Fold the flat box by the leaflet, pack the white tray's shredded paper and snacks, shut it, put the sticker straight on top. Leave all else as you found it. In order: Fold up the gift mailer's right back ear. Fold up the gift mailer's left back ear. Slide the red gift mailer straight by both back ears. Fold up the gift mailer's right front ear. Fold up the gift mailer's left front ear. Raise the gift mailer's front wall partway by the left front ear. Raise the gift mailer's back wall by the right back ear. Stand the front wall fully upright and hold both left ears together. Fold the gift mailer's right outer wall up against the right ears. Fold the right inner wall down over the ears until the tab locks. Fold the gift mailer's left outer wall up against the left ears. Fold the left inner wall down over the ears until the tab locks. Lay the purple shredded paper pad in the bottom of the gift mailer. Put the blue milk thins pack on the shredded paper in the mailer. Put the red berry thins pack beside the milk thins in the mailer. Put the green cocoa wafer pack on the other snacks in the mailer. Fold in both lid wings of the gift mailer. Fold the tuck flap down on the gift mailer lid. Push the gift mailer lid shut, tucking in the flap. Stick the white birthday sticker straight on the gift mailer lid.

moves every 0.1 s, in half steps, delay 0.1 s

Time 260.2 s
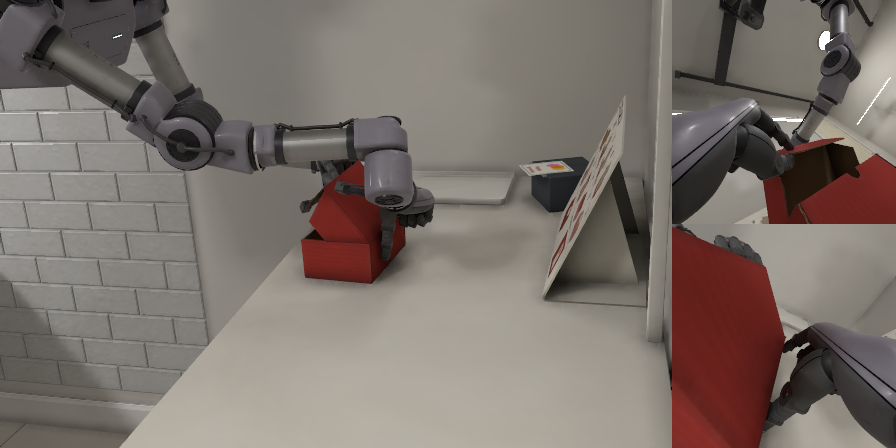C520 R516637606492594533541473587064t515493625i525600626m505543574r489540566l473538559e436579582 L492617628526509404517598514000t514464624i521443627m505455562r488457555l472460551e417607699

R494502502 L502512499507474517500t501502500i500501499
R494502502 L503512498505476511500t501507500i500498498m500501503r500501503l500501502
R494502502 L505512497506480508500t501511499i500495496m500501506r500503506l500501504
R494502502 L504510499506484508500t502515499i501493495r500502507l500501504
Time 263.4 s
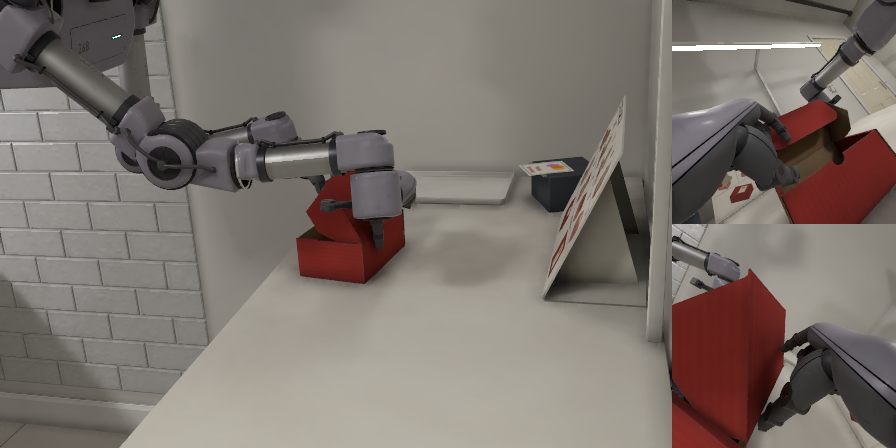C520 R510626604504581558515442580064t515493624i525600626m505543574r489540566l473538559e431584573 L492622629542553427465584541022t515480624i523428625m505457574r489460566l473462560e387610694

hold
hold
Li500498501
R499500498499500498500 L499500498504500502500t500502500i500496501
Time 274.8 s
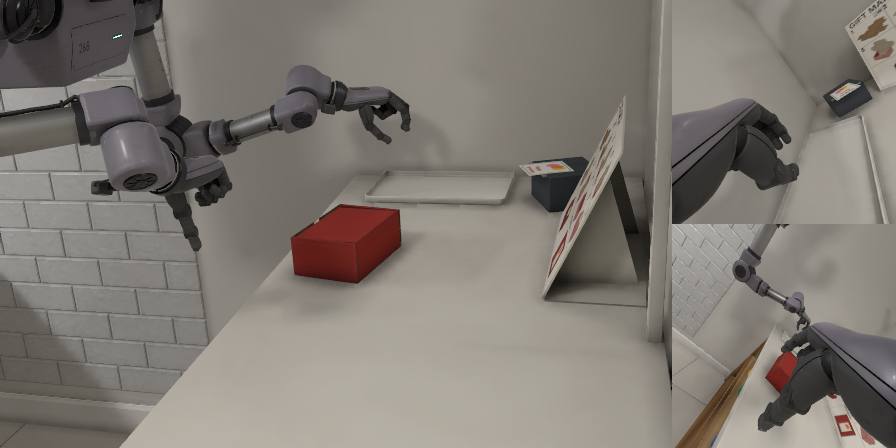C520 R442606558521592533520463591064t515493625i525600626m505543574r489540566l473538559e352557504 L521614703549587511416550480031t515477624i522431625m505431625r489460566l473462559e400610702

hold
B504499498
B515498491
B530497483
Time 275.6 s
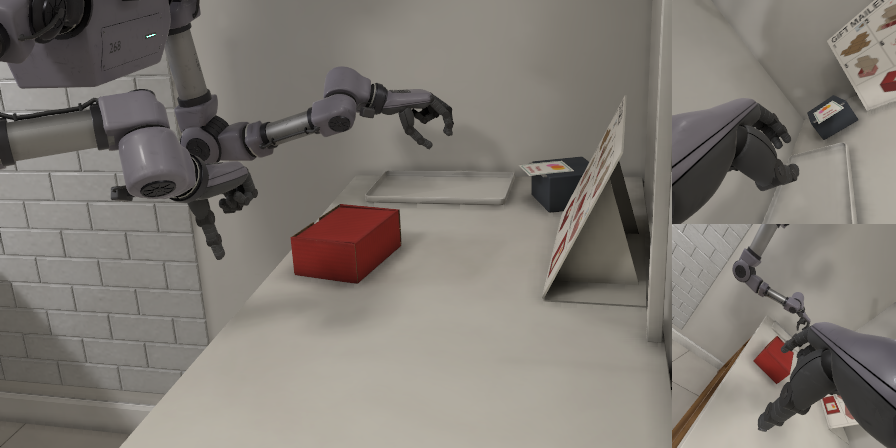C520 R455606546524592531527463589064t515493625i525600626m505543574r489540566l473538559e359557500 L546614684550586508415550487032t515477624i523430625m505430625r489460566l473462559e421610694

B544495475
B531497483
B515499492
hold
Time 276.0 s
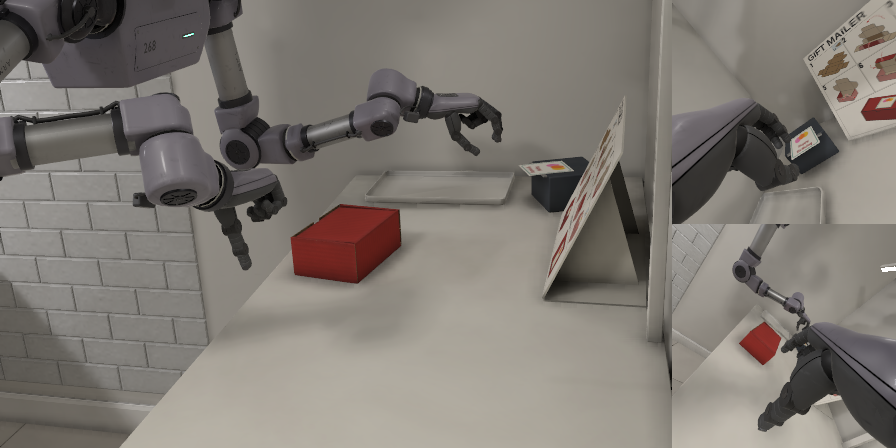C520 R465606535526592530533463587064t515493625i525600626m505543574r489540566l473538559e367557495 L565614667550586504414550492032t515477624i523430625m505430625r489460566l473462559e443610684

hold
hold
hold
hold
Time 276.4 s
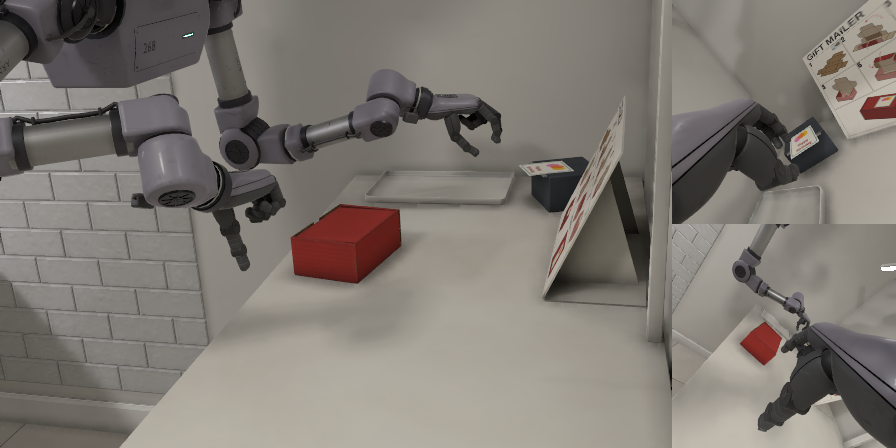C520 R464606535526592530533463587064t515493625i525600626m505543574r489540566l473538559e367557495 L564615668550586504414550492032t515477624i523430625m505430625r489460566l473462559e444610684

hold
L516526502501500487500
L530550502502498474500
L532560501503498472500
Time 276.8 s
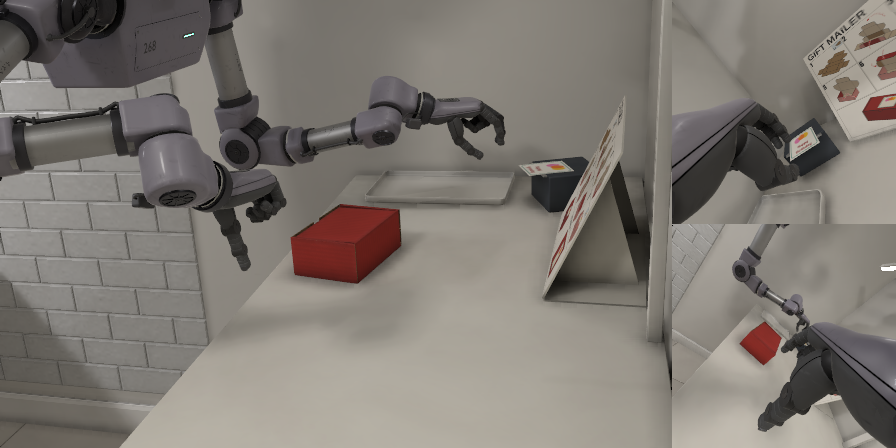C520 R464606535526592530533463587064t515493625i525600626m505543574r489540566l473538559e367557495 L568619668558582506419558492032t515477624i523430625m505430625r489460566l473462559e443610685

L532556498504500473500
L542548498503502479500
L556532501500504486500
L555516504
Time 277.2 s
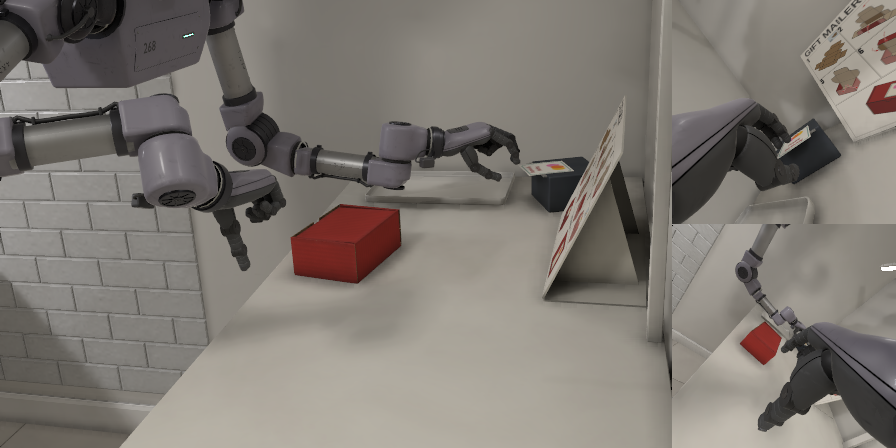C520 R464606535526592530533463587064t515493625i525600626m505543574r489540566l473538559e367557495 L577629668569572507429570494032t515477624i523430625m505430625r489460566l473462559e450608689

L541504504498500497500
L528500503
L526498502500500500500
L518498502
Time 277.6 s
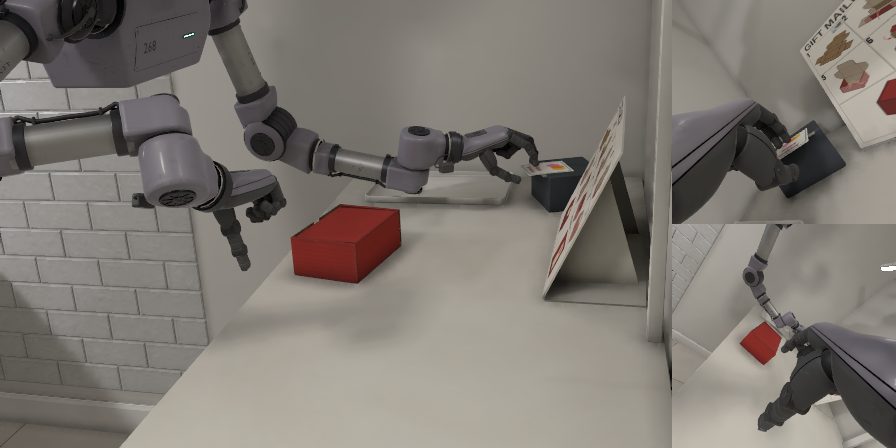C520 R464606535526592530533463587064t515493625i525600626m505543574r489540566l473538559e367557495 L584630668570571507429571493032t515477624i523430625m505430625r489460566l473462559e457607689

hold
L500500500
hold
hold
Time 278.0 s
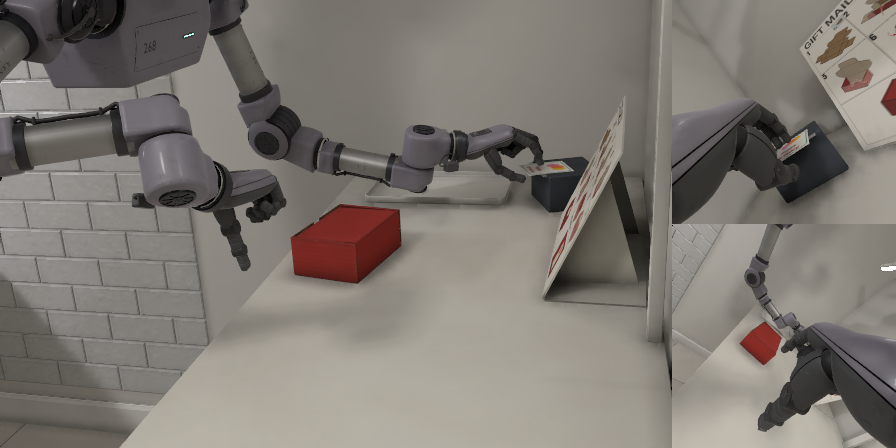C520 R464606535526592530533463587064t515493625i525600626m505543574r489540566l473538559e367557495 L585629669570571507429571493032t515477624i523430625m505430625r489460566l473462559e458606689

hold
Lt500499501i500502500m500501501
Lt500496501i500505500m500504501
hold
Lt500494500i500505500m500506500
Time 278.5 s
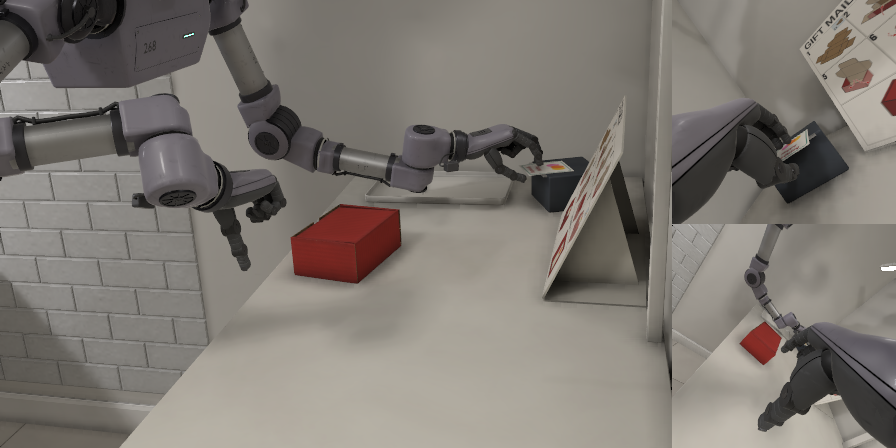C520 R464606535526592530533463587064t515493625i525600626m505543574r489540566l473538559e367557495 L586629669570571507429571493027t515475625i522433625m505432626r489460566l473462559e458606689

Lt500494500i500505500m500506500
Lt500495500i500505500m500506500
Lt500495500i500505500m500506500
Lt500495500i500505500m500506500
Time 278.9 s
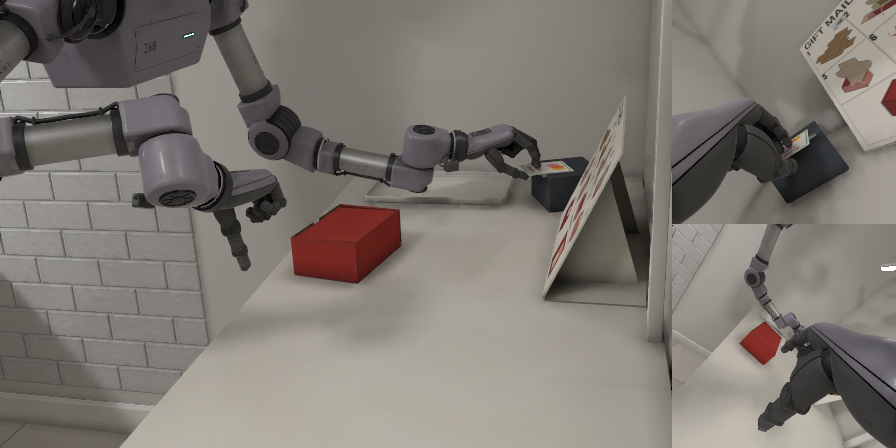C520 R464606535526592530533463587064t515493625i525600626m505543574r489540566l473538559e367557495 L586629669570571507429571493014t515469625i522439625m505439626r489460566l473462559e458606689

Lt500495500i499505500m500506500
Lt500494500i499506500m500501500
Lt500493500i499506500m500501499
Lt500496499i500502499m500504498
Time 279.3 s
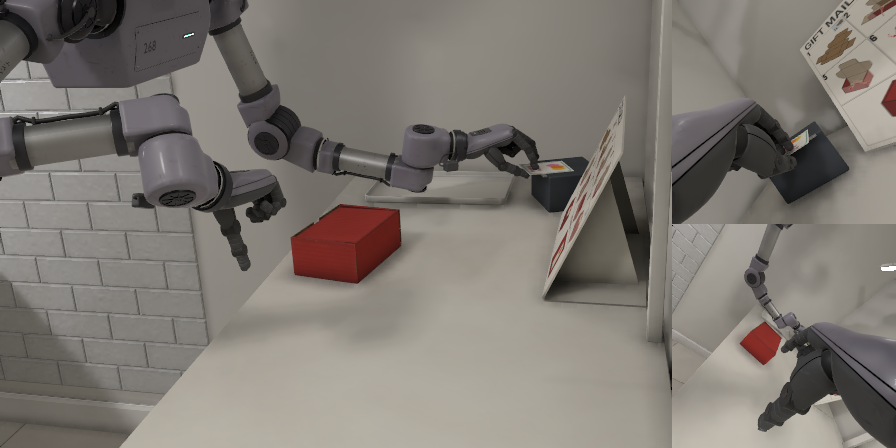C520 R464606535526592530533463587064t515493625i525600626m505543574r489540566l473538559e367557495 L585629669570571507430571493007t515465625i521444626m505442627r489460566l473462559e458606689

Lt501491497i500504498m500507498r500500499l500500499
Lt501491496i500505497r500500497l500500498
Lm500506498l500500497
Lt501495498m500506497r500500497
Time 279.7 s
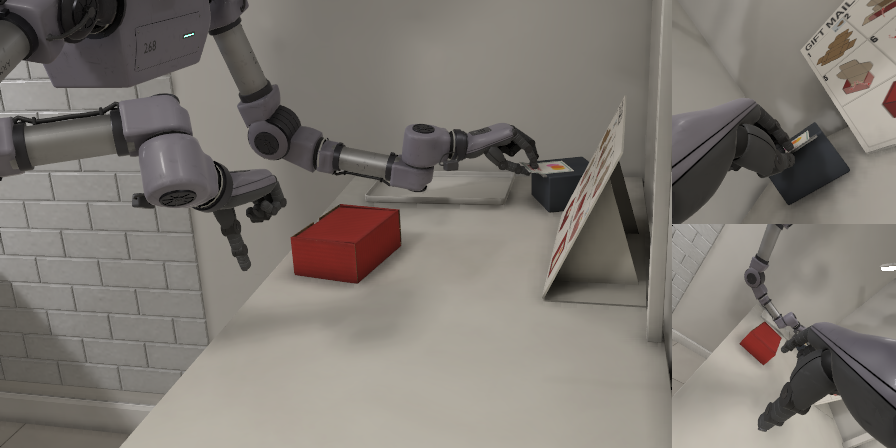C520 R464606535526592530533463587064t515493625i525600626m505543574r489540566l473538559e367557495 L585629669571570507430571494001t515460624i521445625m505444626r489460564l473462558e458606689

L498506501i500505499m500506497r500500497l500500498
L494502499t501495498i500505498l500499498
L490496499t501493498i500506498m500507497r500499498
L487492499t501493498r500499498l500499498
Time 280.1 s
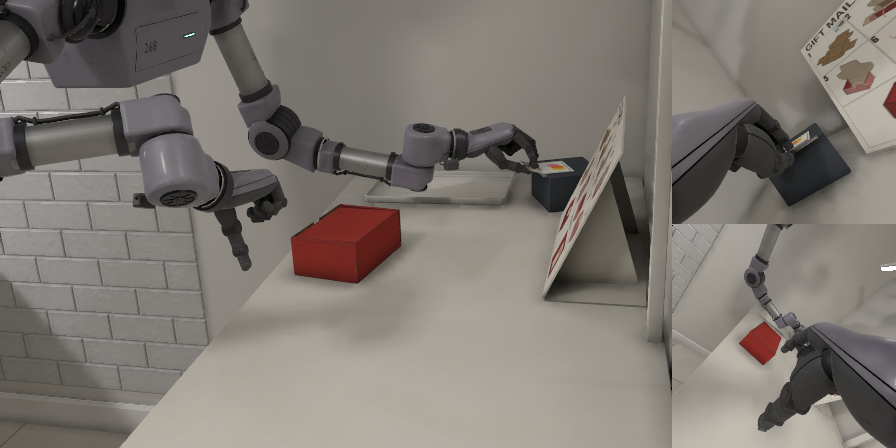C520 R465606535526592530533462587064t515493625i525600626m505543574r489540566l473538559e367557495 L586628669571570507430571494000t515460623i521445625m505445625r489460561l473462555e458606689

L482488498t501492497i500506498m500506497r500499498l500499498
L484480498t501491497r500499497l500499498
L487472499i500506498l500499498
L484466498r500499498l500499498
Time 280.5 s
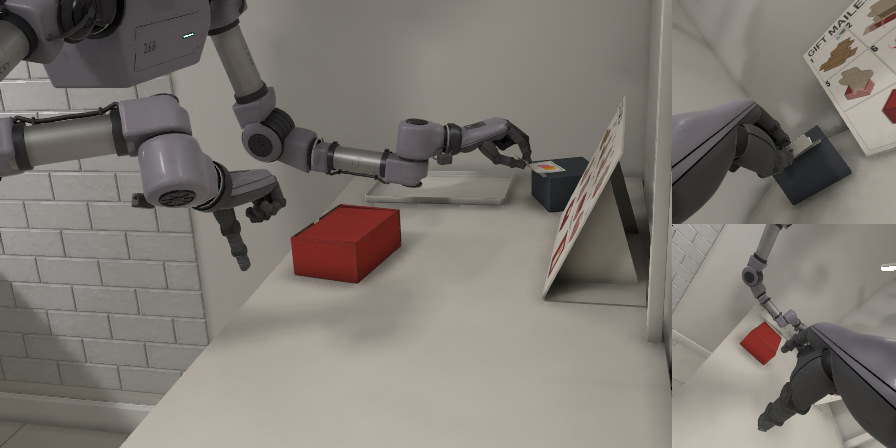C520 R464606535526592530533463587064t515493625i525600626m505543574r489540566l473538559e367557495 L582625668570571507429571493000t515458623i521447625m505448624r488458558l472460553e455607689

L482460498i499507497
L479454497t500492497m500505498r500499499
L479448497
L477444498t500491497
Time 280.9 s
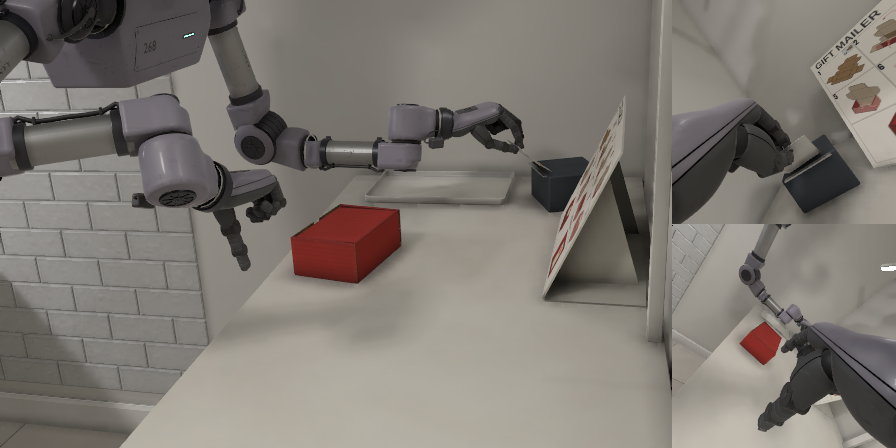C520 R464606535526592530533463587064t515493625i525600626m505543574r489540566l473538559e367557495 L578614668570571506429570493000t515459623i521447624m505448624r488457556l472460551e450608687

L480450499
L487472499
hold
hold
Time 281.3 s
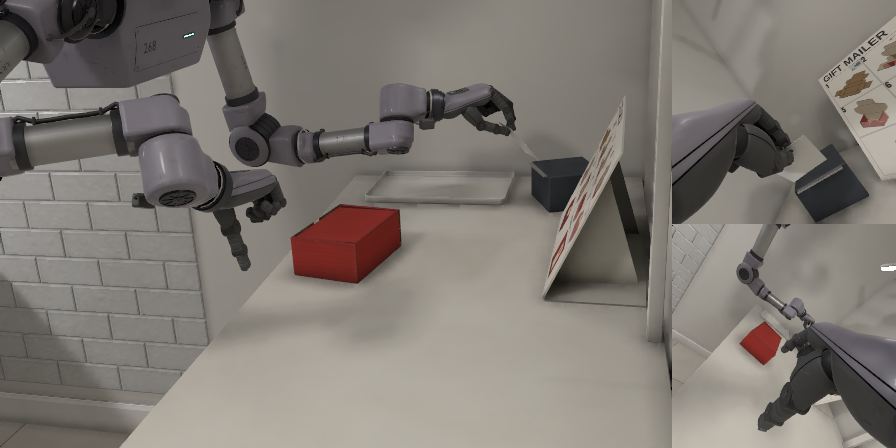C520 R464606535526592530533463587064t515493625i525600626m505543574r489540566l473538559e367557495 L575608668570571507429570493000t515459623i521447624m505448624r488457556l472460551e449609687

hold
hold
hold
L501498502
hold
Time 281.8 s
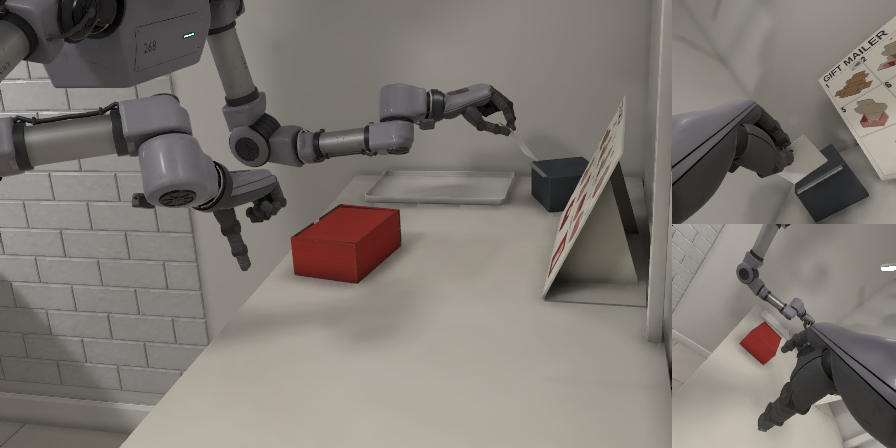C520 R464606535526592530533463587064t515493625i525600626m505543574r489540566l473538559e367557495 L575608668570571507429571493000t515459623i521447624m505448624r488457556l472460551e449609687

hold
hold
L482500473502514499500
L463500448502528499500
